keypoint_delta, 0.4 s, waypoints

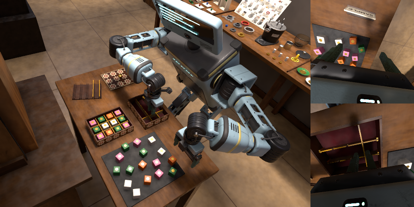R 80 908 766, 0 100 0, 56 -1 -83, 21. L 217 824 469, 0 100 1, 55 1 -83, 110. Base. Camera 968, 8 74 67, 99 -11 0

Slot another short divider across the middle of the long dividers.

R367483563488500488513500515 L500500500 B500500500
